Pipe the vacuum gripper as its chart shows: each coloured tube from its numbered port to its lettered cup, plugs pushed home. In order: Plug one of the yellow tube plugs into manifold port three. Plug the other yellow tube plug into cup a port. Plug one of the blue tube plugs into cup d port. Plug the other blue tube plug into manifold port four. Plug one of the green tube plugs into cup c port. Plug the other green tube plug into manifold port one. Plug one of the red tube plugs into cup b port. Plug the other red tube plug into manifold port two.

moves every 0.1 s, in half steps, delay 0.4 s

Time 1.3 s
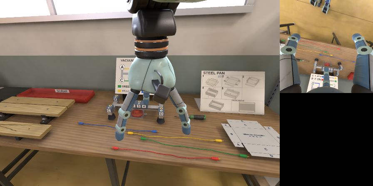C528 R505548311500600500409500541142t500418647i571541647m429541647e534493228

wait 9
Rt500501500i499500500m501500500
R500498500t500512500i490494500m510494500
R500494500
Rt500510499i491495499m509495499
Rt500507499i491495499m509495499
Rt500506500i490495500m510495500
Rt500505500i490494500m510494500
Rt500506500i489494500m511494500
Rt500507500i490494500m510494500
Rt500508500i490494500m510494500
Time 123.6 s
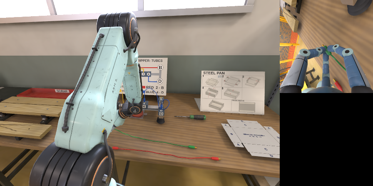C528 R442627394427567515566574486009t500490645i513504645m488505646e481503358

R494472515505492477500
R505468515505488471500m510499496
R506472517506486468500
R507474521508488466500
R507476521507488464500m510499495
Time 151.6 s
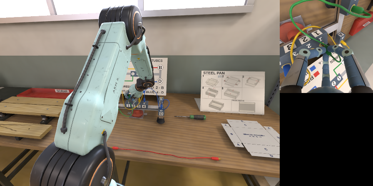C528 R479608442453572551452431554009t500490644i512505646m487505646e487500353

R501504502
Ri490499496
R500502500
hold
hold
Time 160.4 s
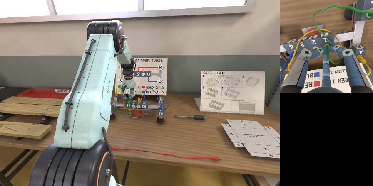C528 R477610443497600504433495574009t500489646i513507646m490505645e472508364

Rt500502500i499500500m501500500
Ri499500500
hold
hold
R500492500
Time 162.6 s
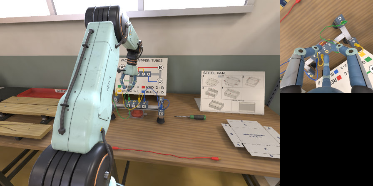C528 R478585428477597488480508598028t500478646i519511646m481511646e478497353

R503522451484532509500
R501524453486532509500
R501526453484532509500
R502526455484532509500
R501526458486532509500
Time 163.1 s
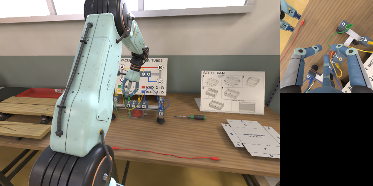C528 R478589414465592484509520598028t500478646i519511646m481511646e481493348

R500528456486532509500
R500528456484532508500
R501528458484532508500
R499530458484532508500
R499532458484532508500
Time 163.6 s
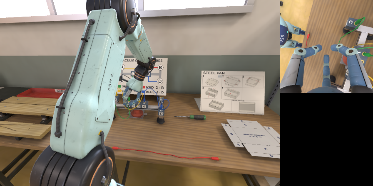C528 R478596402452586485535535587028t500478646i519511646m481511646e485491345

R499532458484532509500
R499532458486532509500
R499532458485532507500
R498532461484532508500
R496534461484532508500
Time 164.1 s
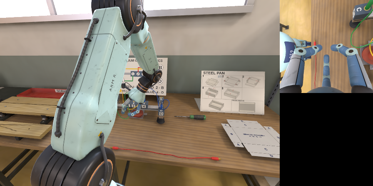C528 R478604391441580488556550566028t500478646i519511646m481511646e489492343

R496534461484532508500
R496534461484532508500
R494534464484530508500
R492536463484532508500
R493536465483532506500
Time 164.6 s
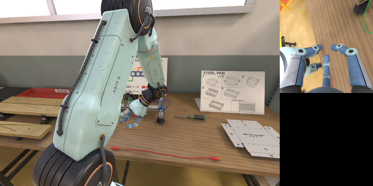C528 R477613380433574497567563539028t500478646i519511646m481511646e495494343

R491538465483532506500
R487538468484530508500
R484534476487524506500
R484530482491518503500
R491518490494510502500
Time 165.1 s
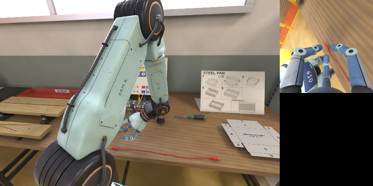C528 R475623371428569506570571507028t500478646i519511646m481511646e502498345

R497504497498502501500
hold
hold
hold
R482518497500496500500
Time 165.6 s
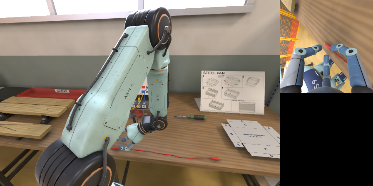C528 R472630366427567513566574489028t500478646i519511646m481511646e506503347

R467534494500494500500
R469534495
R479526501
R488520502500500500500
R490516501
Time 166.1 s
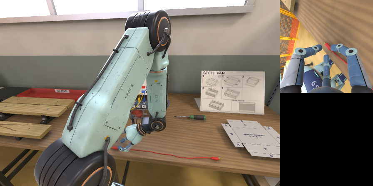C528 R469634365427567511566574491028t500478646i519511646m481511646e505506351

hold
R497504499
hold
R500502500i501502501
hold
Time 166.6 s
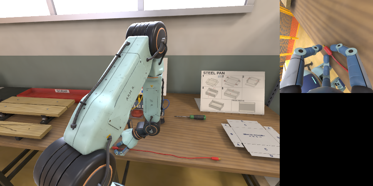C528 R465639365426567510566574491027t500478646i519510646m481510646e505510355

Ri501503501m499502501
hold
Ri501504501
Ri501504502m498503501
R500504500i501505502
R500506500m498503502
hold
Ri502507502m498504502
Rm498505502
Ri502508502
Rm497506502
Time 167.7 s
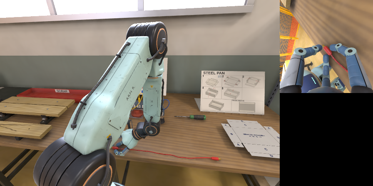C528 R465639365427567510566574491026t500478646i519508646m482509646e505510355

Ri502509502
Ri502510502m497507502
R496500501
R496498501t500505500i496504501m503502501
R498502501i496499500m504498500
R502508499t500505500i496497500
R502510499t500502500
R502508499t500503499i495498498m505498498
R500506500t500506498i492498497m508497497
R500504500m508498497
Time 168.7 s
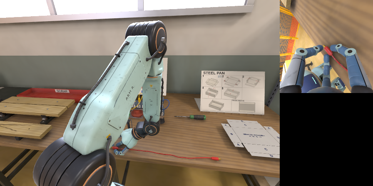C528 R465639365427567510567574491020t500482646i516509647m484509647e505510355

hold
hold
hold
hold
hold
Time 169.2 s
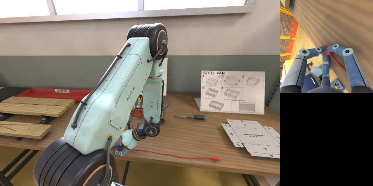C528 R465640365426567510566574491010t500488645i513504645m487504645e506511356

hold
R500496500
R500492500
R500486500i493500497
R500482500t500501499i494499497
R500478500
R500474500
R500470500
R500470500
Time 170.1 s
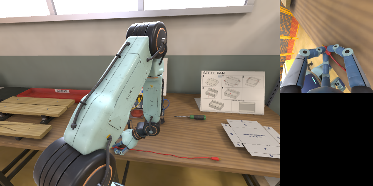C528 R465638365427567510566574491010t500489645i513505645m487505645e504509354

R500480500
hold
Rm507499497
hold
Ri494500498
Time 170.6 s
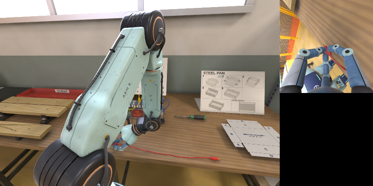C528 R465631365427567510567574491010t500489644i513504645m487505645e502502350

hold
R501496502i493499498m508498497
R508478510501498491500t500501500i493499497
R518456523503496482500
R528448539502494474500
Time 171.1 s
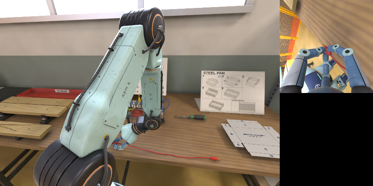C528 R465630365426567510566574491010t500489644i513505645m487505645e502502350

R538450551505492469500t500501499
R543456560504490467500
R546462563504490467500
R546464563506490467500
R546466563506492467500m508498496
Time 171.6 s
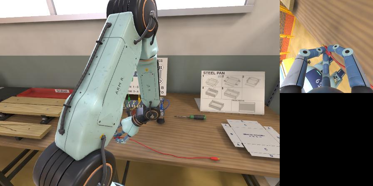C528 R470621372437577509577564495009t500490644i513505645m487505646e491490340

R547470565503492465500i492499497
R547472567503490465500
R547474567506490467500
R547474567506490467500
R547476567505490465500
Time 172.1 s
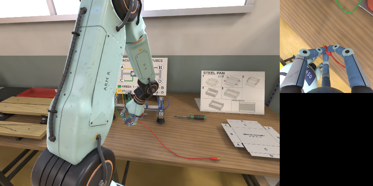C528 R483611388463592508593537504009t500490644i513505645m488505646e483485335

R549478566505492465500
R547480567506492467500
R547482567506490467500
R547484567503490465500
R550486568503490465500
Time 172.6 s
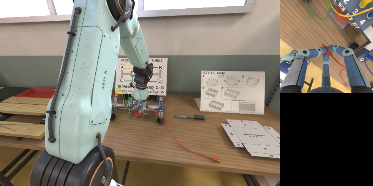C528 R497604407493599510599506514009t500490644i513505645m488505645e480486338

R549490566505490465500
R549490566505490465500
R550492568505490465500
R549496566505490465500m508499496
R549502566506490467500
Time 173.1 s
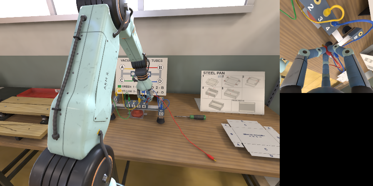C528 R511599425523596515594475522009t500490644i513505645m488505645e479491346

R546506563504492467500
R541514554505492469500
R536520545504492473500t500500501
R525528530503494482500
R514530517503496489500t500501500i492498497m508498497
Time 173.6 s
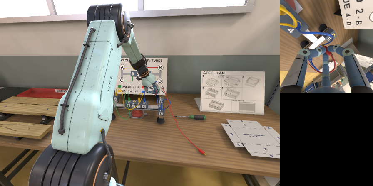C528 R525597443549584522580446528009t500490644i513505645m487505645e479502358

R506520506502498493500t500502499
hold
R501502497i491498496m509498496
hold
hold
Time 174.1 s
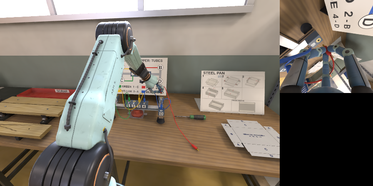C528 R533602453562573527567432529009t500490644i513505645m487505645e479510364

hold
R503512497495498504500
R506522494492498507500
R506524494
R501518497
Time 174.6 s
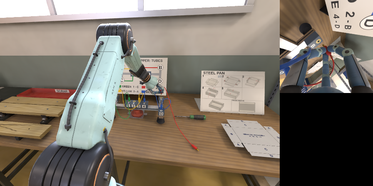C528 R533603453563573527567432529008t500491644i512504645m487504646e480510364

hold
hold
R500500500
hold
hold
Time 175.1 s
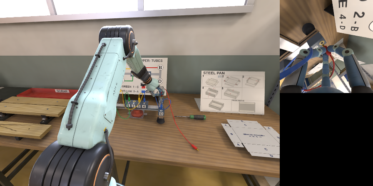C528 R534608452560576525569435532008t500491644i512504645m487504646e481512365

hold
R498502501
R499504503
R499504503500498500500
R500506500
hold
R502506499
R500504500
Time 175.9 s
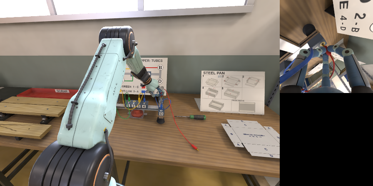C528 R533608452560576525568435533008t500491644i512504645m487504646e481512366

Ri493498497
hold
hold
hold
hold
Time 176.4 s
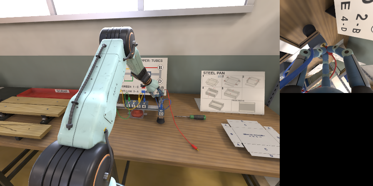C528 R533609452560576525568435533005t500492643i511504645m489503645e481512366

hold
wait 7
R500494500
R500486500m507499497
R500480500
R501478502m507500498
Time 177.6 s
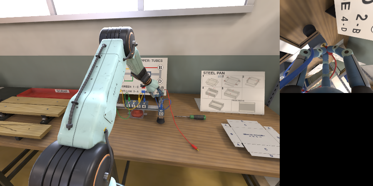C528 R533609452560576525568435533005t500492643i511504645m489503645e481512366

R501480502i494499498m506500498
R500482500t500500501
R500490500
R500496500i494498497
Rt500501500i493498497m507499498
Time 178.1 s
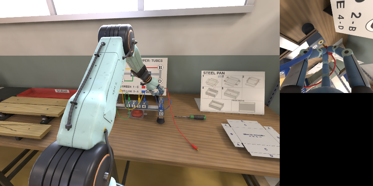C528 R533604452560576525568435533005t500492643i511504645m489503645e481510364

hold
hold
Rt500501500i493497497m507499497
hold
Rm508499497
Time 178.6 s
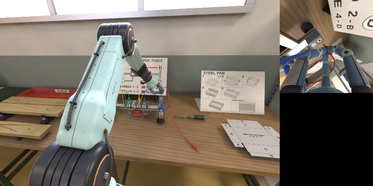C528 R533603452560576525568435533005t500492644i511505646m489502645e481510364

Rt500502500i492497497
Rt500502499
Ri492497496
Rt500502499i492497496m509499496
hold
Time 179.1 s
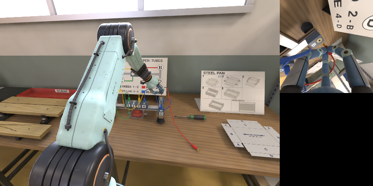C528 R533603452560576525568435533004t500493645i511504646m490502646e481510364

hold
R493482492499502504500
R485468480498504513500
R470470459497506522500
R460484442497510528500
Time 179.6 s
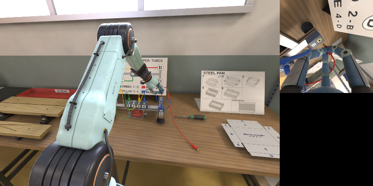C528 R533603452560576525568435533003t500493645i510504646m489502646e481510364

R453496435496510533500
R450504432494510533500
R448510431495512535500t500499500i495499498m505501498
R450514432495512535500
R450518432493510536500
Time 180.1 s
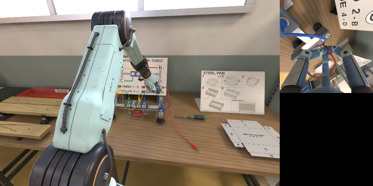C528 R524598441545587521582451530003t500493645i510504646m489502646e480499355

R450522432493510536500t500503499i491497496m509498496
R450524432495512535500
R450524432495512535500
R450524432495510535500
R450528432493510536500
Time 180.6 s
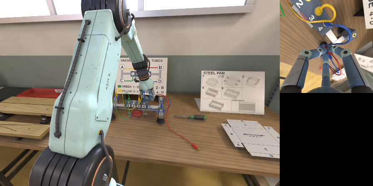C528 R510602422517598514595480523004t500493645i511504646m489503646e480491345

R450530432493510536500
R453530433493510536500
R453530433495512535500
R450532432495512535500t500499501i495500498m505500499
R453532433495510535500m505500498
